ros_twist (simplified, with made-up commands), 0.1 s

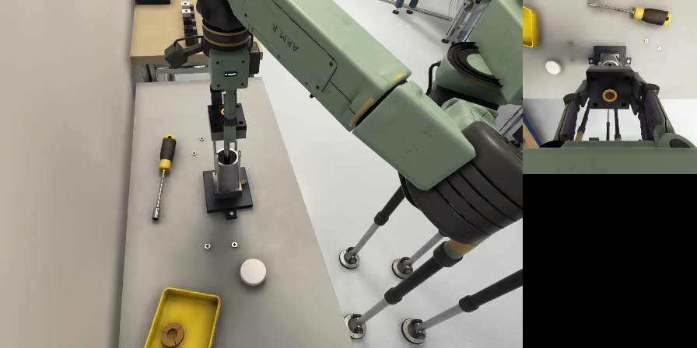R 651 105 214, 0 0 -100, 31 -95 0, 59. Base. Camera 575 513 584, 1 -63 -78, -99 -11 8

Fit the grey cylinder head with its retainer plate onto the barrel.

twist: {linear: {x: 0.002, y: 0.002, z: -0.010}, angular: {x: 0.00, y: 0.00, z: 0.00}}
gripper: {position: 0.052}
cmd_vel: {linear: {x: 0.000, y: 0.000}, angular: {z: 0.00}}
